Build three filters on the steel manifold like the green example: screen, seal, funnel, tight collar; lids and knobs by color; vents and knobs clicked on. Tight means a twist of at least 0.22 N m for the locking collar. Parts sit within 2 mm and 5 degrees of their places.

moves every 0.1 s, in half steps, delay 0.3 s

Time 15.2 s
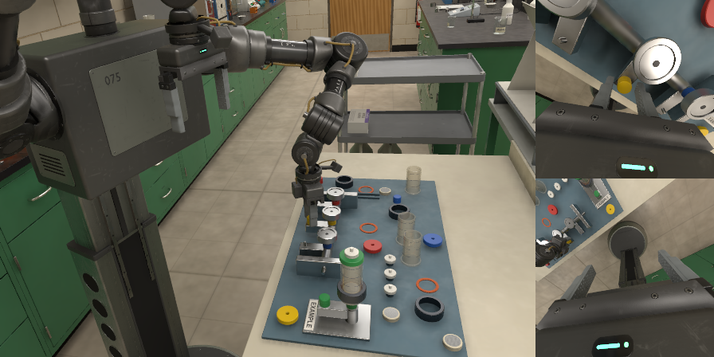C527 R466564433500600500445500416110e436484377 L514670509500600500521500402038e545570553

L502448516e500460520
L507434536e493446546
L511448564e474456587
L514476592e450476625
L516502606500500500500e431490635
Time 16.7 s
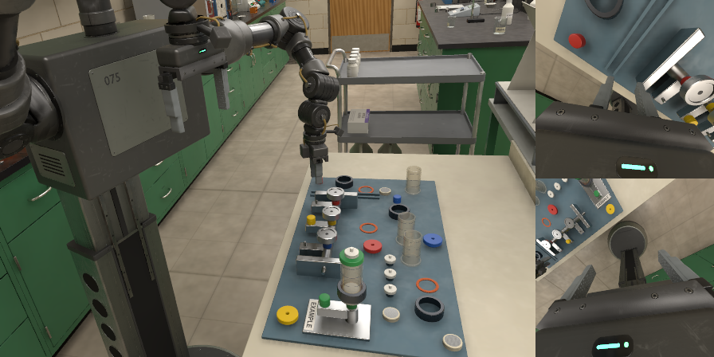C527 R466564433500600500445500416110e436484377 L524666562500600500521500402038e510557605

L511516564e474498515
L509510544
L505506528
L502502512
hold
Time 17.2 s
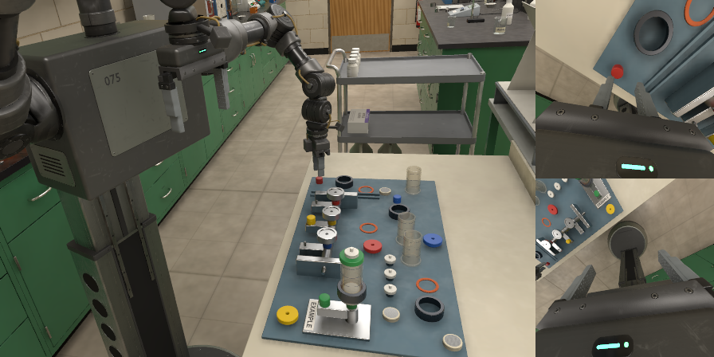C527 R466564433500600500445500416110e436484377 L527671583500600500521500402038e499555612

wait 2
L500500500
L500506500
L500518500
L500530500e530504485
L500538502e534506481
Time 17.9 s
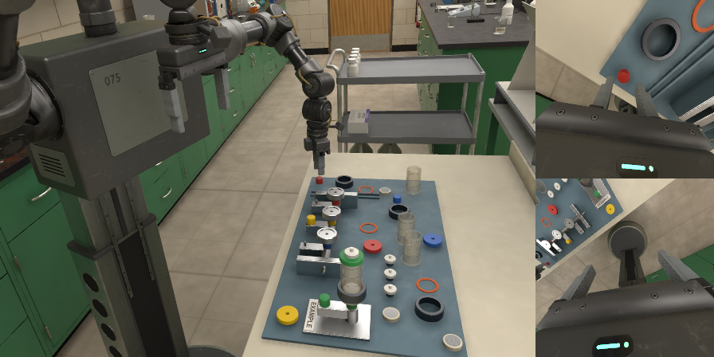C527 R466564433500600500445500416110e436484378 L528672586500600500521500402038e498555612

L498536500e532508483
L498526500
L500514500
hold
hold
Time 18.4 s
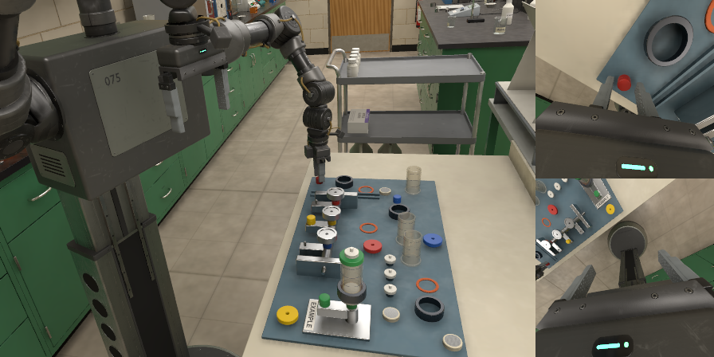C527 R466564433500600500445500416110e436484378 L528679586500600500521500402038e505556609

hold
hold
L500498500500500500474
hold
hold
hold
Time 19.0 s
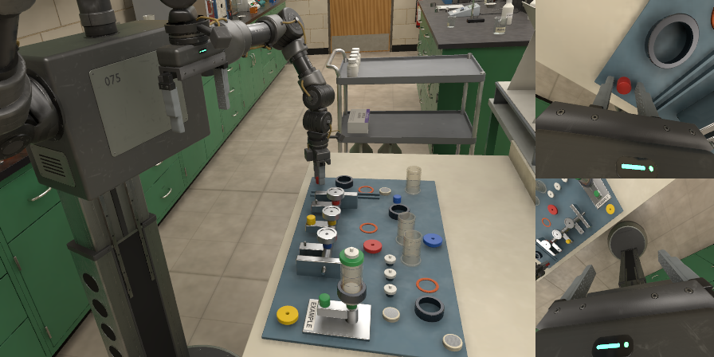C527 R466564433500600500445500416110e436484378 L528681586500600500521500402038e506557608

hold
L500498498
L500486496
L498470490
L493454464
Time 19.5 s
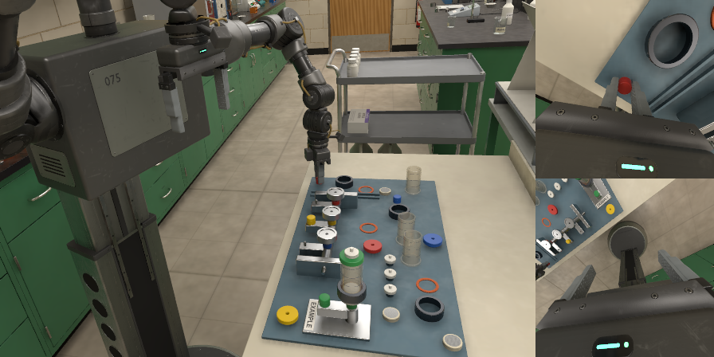C527 R466564433500600500445500416110e436484378 L528681586500600500521500402022e506557608

L489444434
L488446406
L486456394
L486464386
L486470386
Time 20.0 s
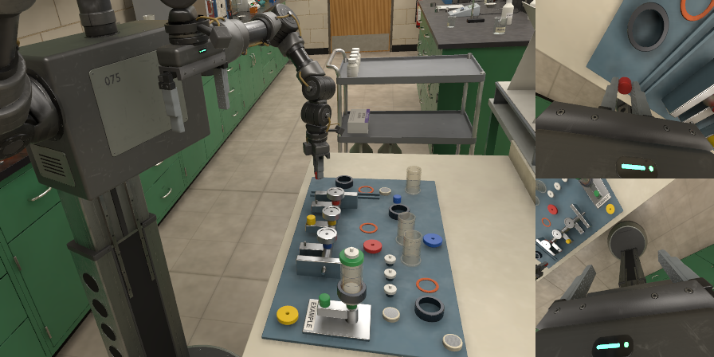C527 R466564433500600500445500416110e436484378 L526671576500600500521500402022e503555610

L484474388
L484480394
L488490408
L491504428e561518433
L493514456
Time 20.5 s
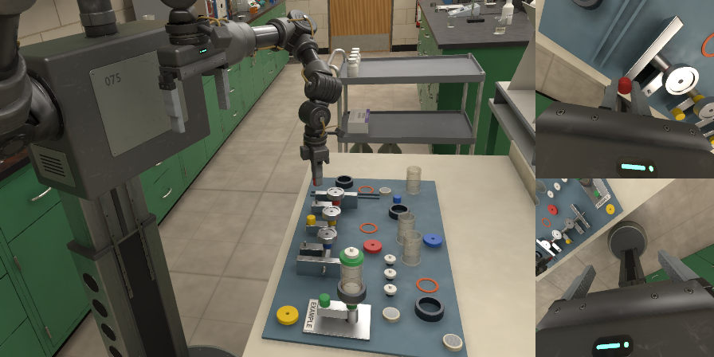C527 R466564433500600500445500416110e436484378 L523662548500600500521500402022e515559601

L498518480
L498512494
L498504500
hold
hold
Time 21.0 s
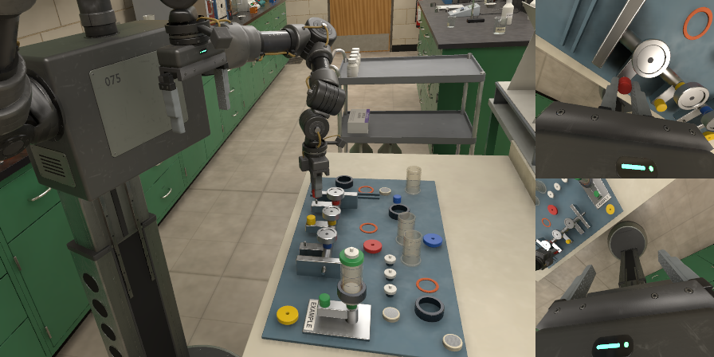C527 R466564433500600500445500416110e436484378 L521664534500600500521500402022e528564587

hold
L500508502
L498516504
L498518502
L500514500
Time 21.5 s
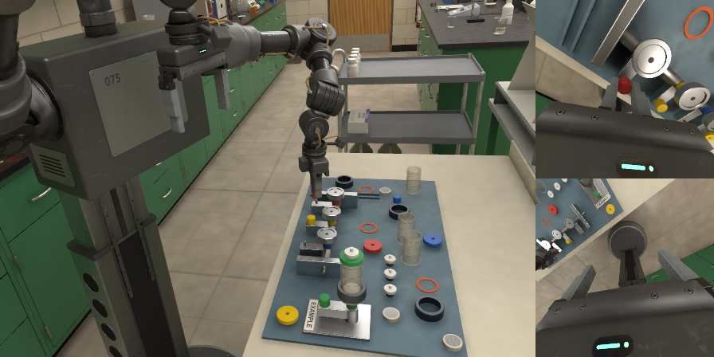C527 R466564433500600500445500416110e436484378 L521665534500600500521500402022e528564587

L500512500
L500514502
L500516502
L498514502
L498512502
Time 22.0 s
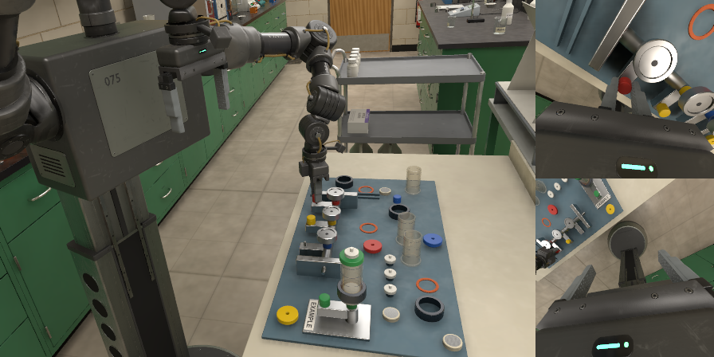C527 R466564433500600500445500416110e436484378 L521669535500600500521500402022e529565586

L498514502
hold
hold
L500506502
L500498504
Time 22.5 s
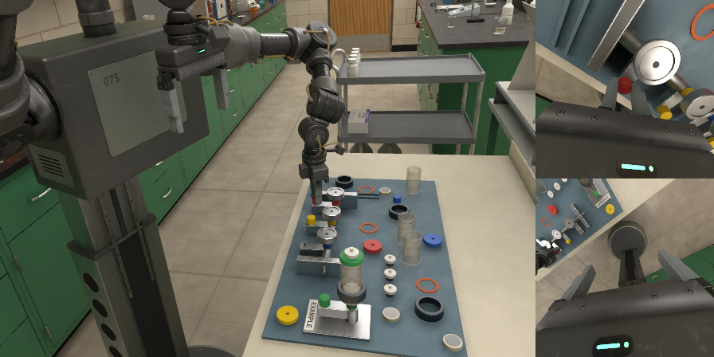C527 R466564433500600500445500416110e436484378 L521670534501600500521500402022e529566586

hold
L498498502
hold
hold
hold
L500500502500500500512
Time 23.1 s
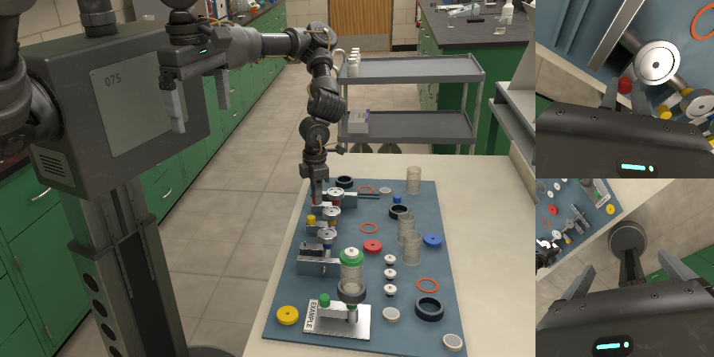C527 R466564433500600500445500416110e435484378 L521670534500600500521500402022e529566586

hold
hold
L498498500
L498492500
L500484500
L500476498
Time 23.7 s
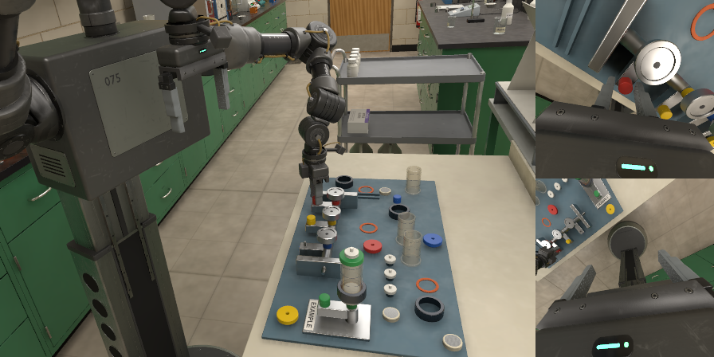C527 R466564433500600500445500416110e436484378 L521670535500600500521500402034e528566586

L498474498
L498478500
L498486500
hold
L500498500
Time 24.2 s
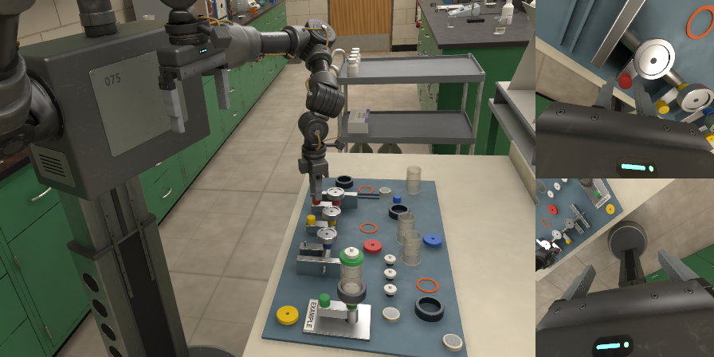C527 R466564433500600500445500416110e436484378 L521665535500600500521500402034e528564587

hold
hold
hold
L500500500500500500466
hold
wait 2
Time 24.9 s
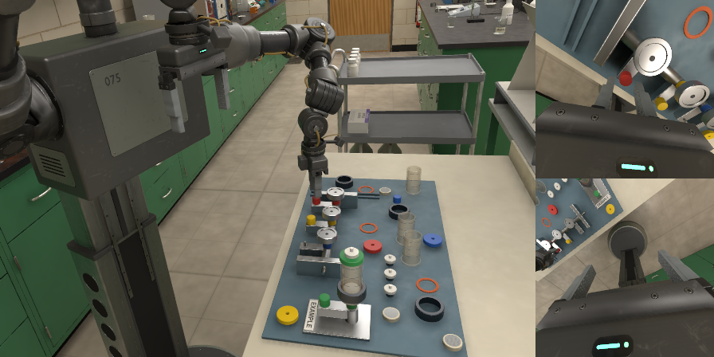C527 R466564433500600500445500416110e436484378 L520663535500600500521500402034e528564588

hold
hold
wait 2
L500506500
L500514500
L498518500
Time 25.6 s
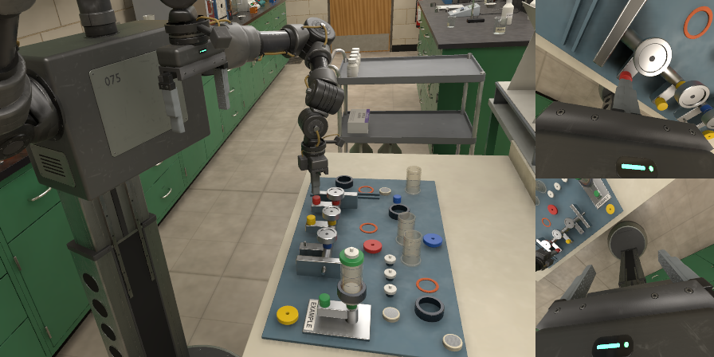C527 R466564433500600500445500416110e436484378 L520663535500600500521500402000e528564588

L498518498
L500514500
L500512500
L502516500
L502518500
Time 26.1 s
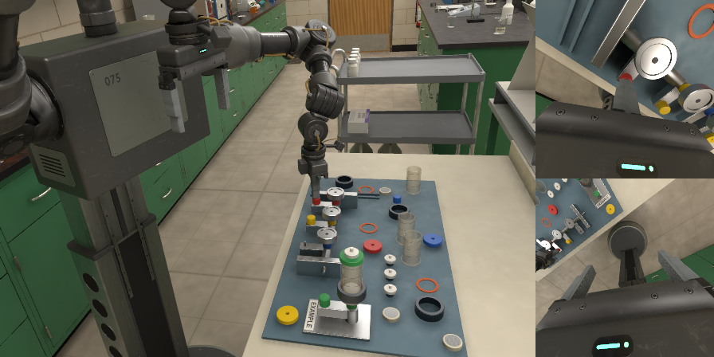C527 R466564433500600500445500416110e436484378 L520667535500600500521500402000e528565587

hold
hold
L502506500
L502498500
L502494500
L500492500
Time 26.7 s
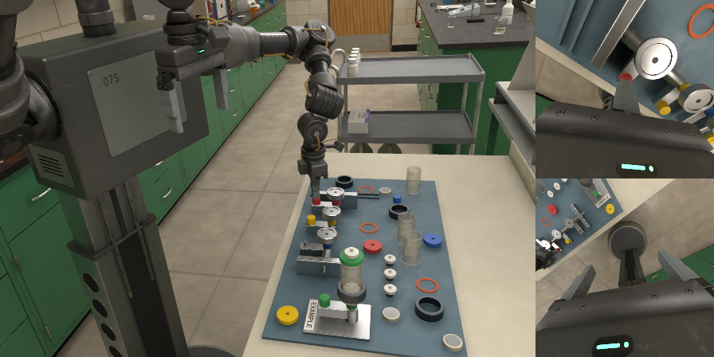C527 R465564433500600500445500416110e436484378 L520667535500600500521500402000e528565587

hold
hold
hold
hold
L502486500500500500538
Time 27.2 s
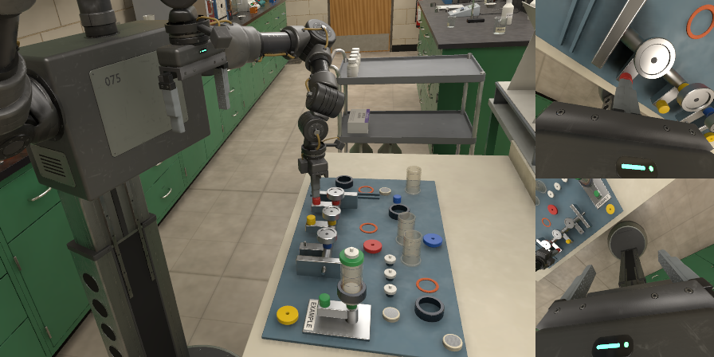C527 R466564433500600500445500416110e435484378 L520666535500600500521500402000e528565587

L504470500
L520452504
L542446507
L570464513
L592488514
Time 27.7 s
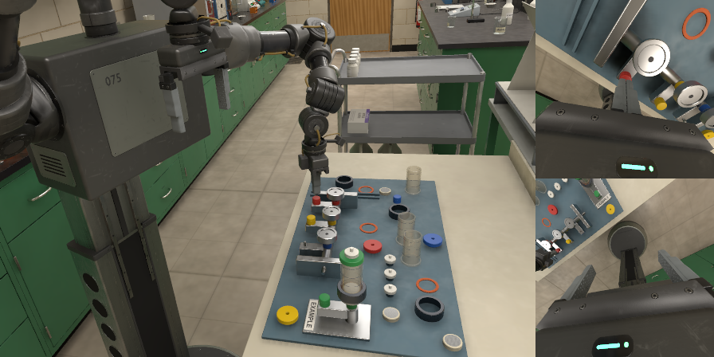C527 R466564433500600500445500416110e435484378 L521662535500600500521500402007e527564588

L600512516
L602522516e516498482
L600528518
L600526518
L598528518
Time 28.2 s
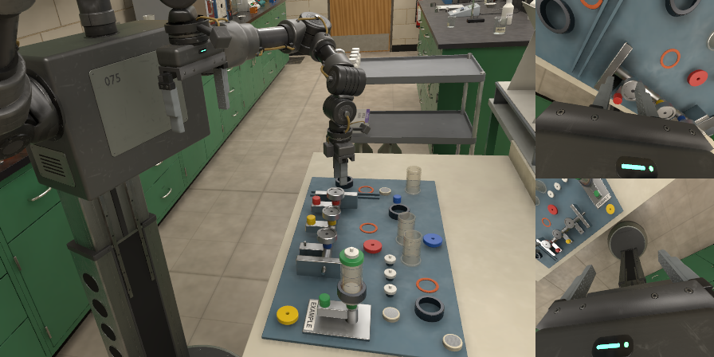C527 R466564433500600500445500416110e435484378 L542657538500600500521500402038e526559590

L598528516
L596530516
L590528514
L576528512
L556526509
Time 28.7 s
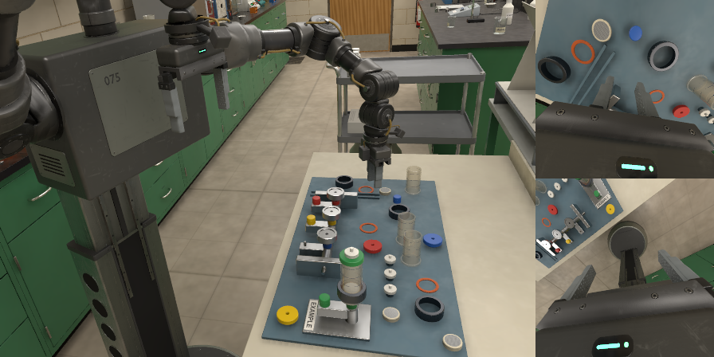C527 R466564433500600500445500416110e436484378 L567664543499600499521500402038e532562582

L534524505
L516520504
L504512502
hold
L500500500
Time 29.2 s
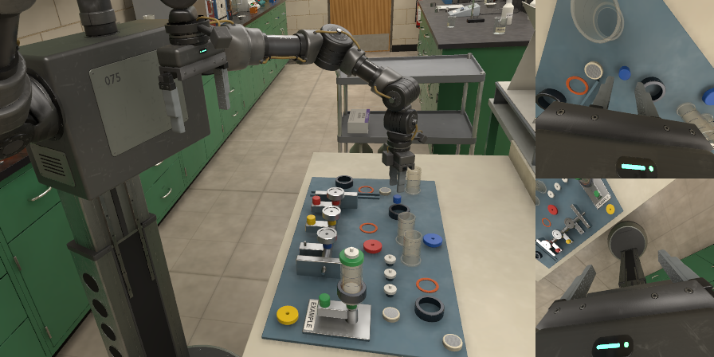C527 R466564433500600500445500416110e436484378 L583671546500600499521499402038e538566571

hold
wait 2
L500512500
L500526500
L500536500
L500538500
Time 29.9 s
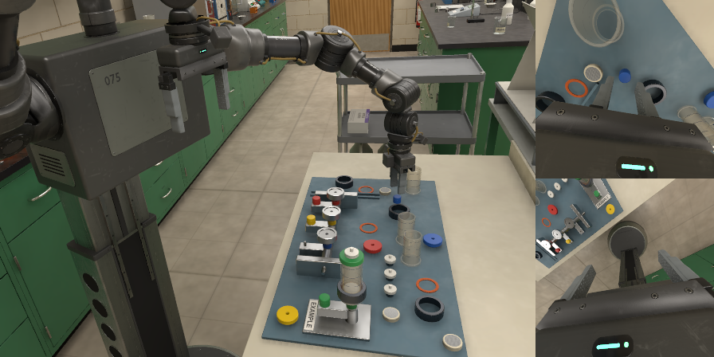C527 R466564433500600500445500416110e436484378 L583672546500600500521500402038e539567570

L500530500
L498518500
L500508500
hold
hold
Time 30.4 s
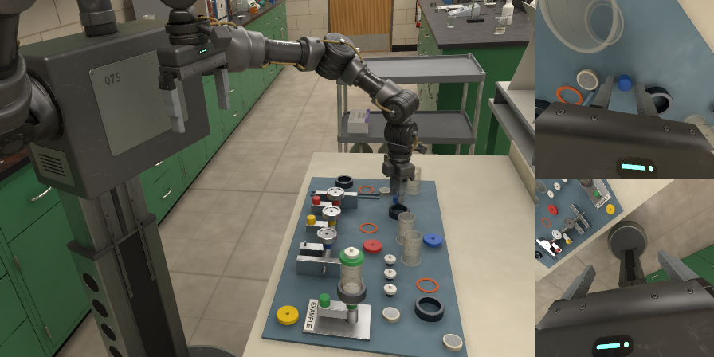C527 R466564433500600500445500416110e436484377 L583680546500600500521500402038e539572566

hold
L500500500500502500474
hold
hold
L498498500
hold
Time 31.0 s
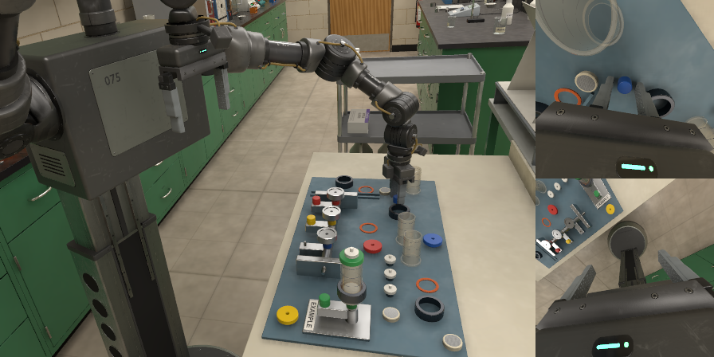C527 R466564433500600500445500416110e436484378 L583681546500600500520500402033e539573566

L500496500
L500486500e504484502
L496470496e500474512
L480446484
L461430471
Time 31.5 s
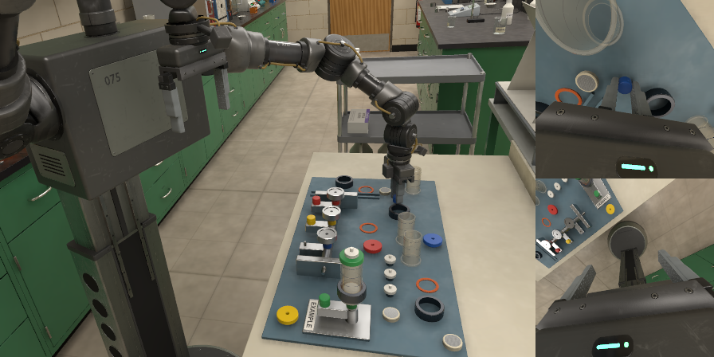C527 R466564433500600500445500416110e436484378 L583681546500600500520500402022e539573566

L443432453
L427446441
L419460432
L417470430
L415476430
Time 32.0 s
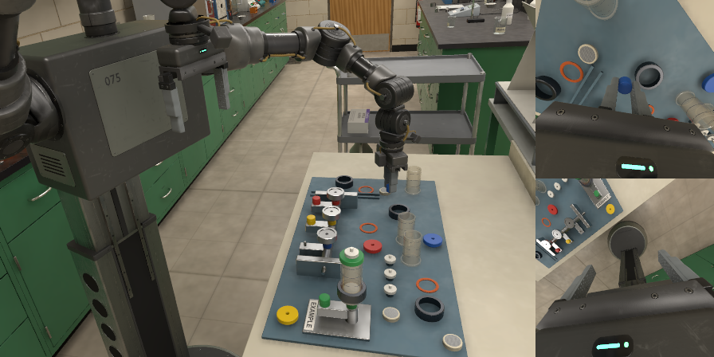C527 R466564433500600500445500416110e436484378 L574667539501600500520499402022e537564573

L413478430e514494476
L411478428
L413478428
L415478428
L415478428e529502429
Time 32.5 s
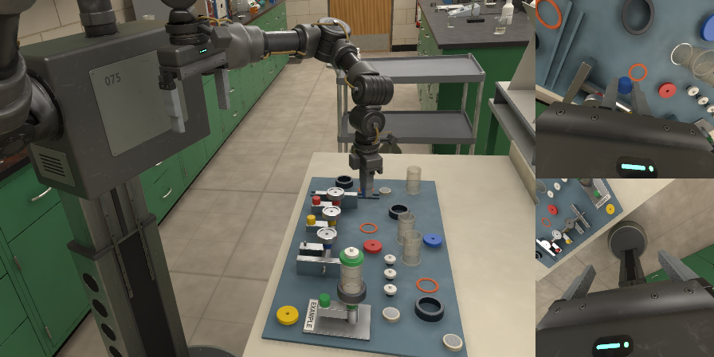C527 R466564433500600500445500416110e436484378 L553659521501600500520500402022e538562573

L415478430e532486411
L413478430e534472395
L413480430e530474383
L413490430e521492374
L421514434e512516376
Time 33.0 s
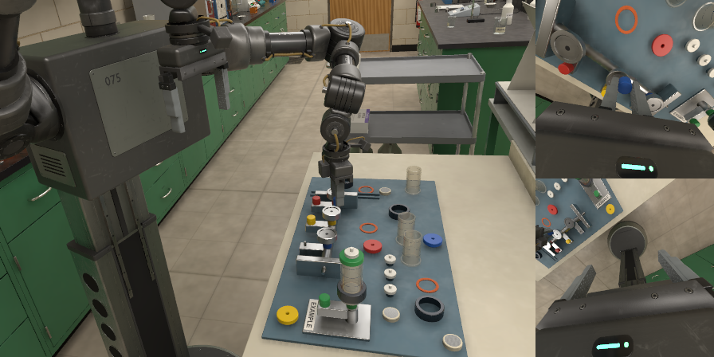C527 R466564433500600500445500416110e436484378 L531653502501600500520500402022e545561558

L431536441e502540390
L451552461
L474556481
L490544492
L496528498
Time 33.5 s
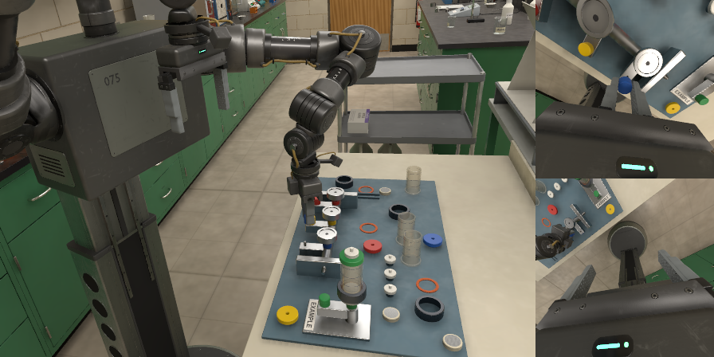C527 R466564433500600500445500416110e436484378 L510656485500600500520500402022e549562527

L498514500
hold
L500500500
hold
hold
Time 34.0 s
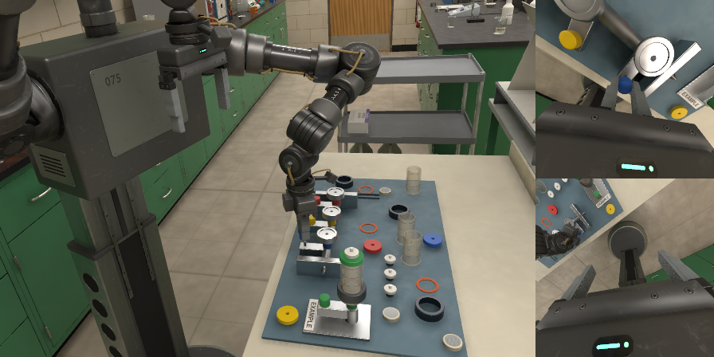C527 R466564433500600500445500416110e435484378 L508665484500600500520500402022e548571522

L502510500
L502518498
L502520498
L502516498
L500514500
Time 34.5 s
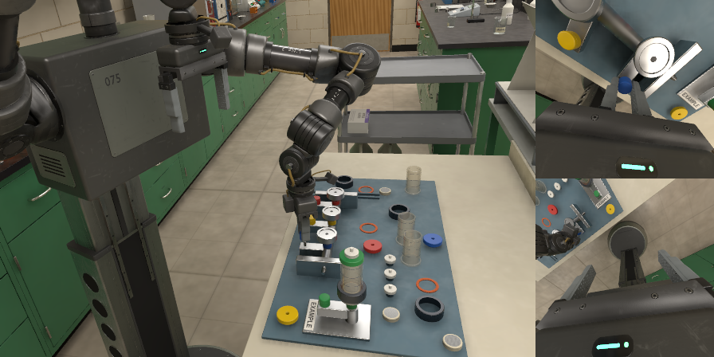C527 R466564433500600500445500416110e435484378 L508666484500600500520500402022e548571523

L498514500
L500514500
L500514500
L500514500
L500516500
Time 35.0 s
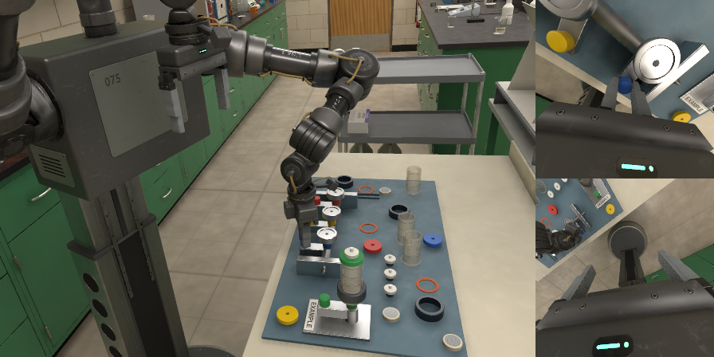C527 R466564433500600500445500416110e435484378 L509670483500600500520500402022e547575523

hold
hold
L500506502
L500500502
L500498502
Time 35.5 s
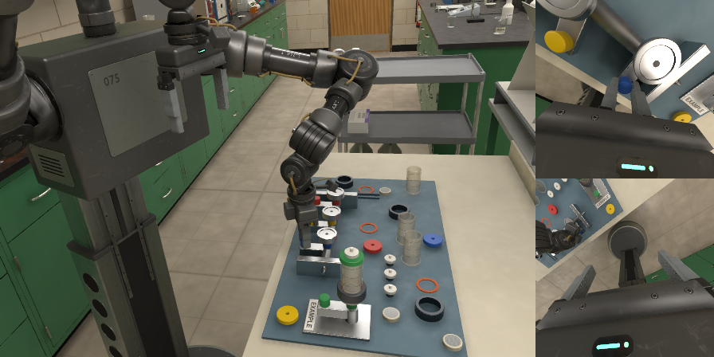C527 R466564433500600500445500416110e436485378 L509670483500600500520500402022e547575523

hold
hold
L500498502500500500528
hold
L500498500
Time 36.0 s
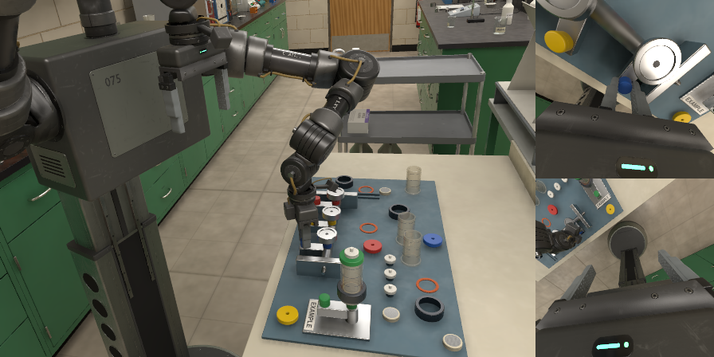C527 R466564433500600500445500416110e435485378 L509670483500600500520500402022e547576523

L500498498
L498486498
L500470498
L508444490
L518428478e510434482
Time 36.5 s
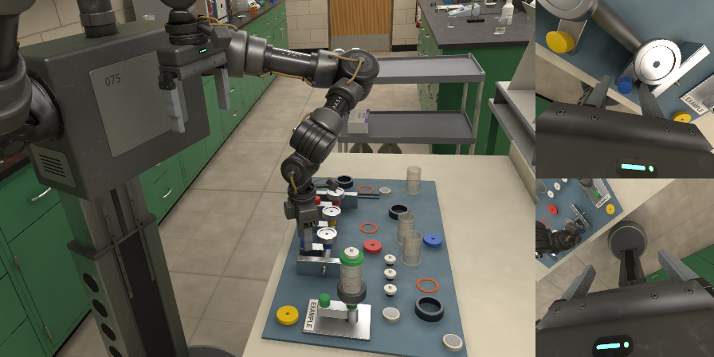C527 R466564433500600500445500416110e435484378 L509670483500600500520500402050e547575523

L535430453502502500500e507428468
L551448435e503424456
L560466421500504500500e499440456
L566478415500504500500e495462454
L566486415500504500500e493484452
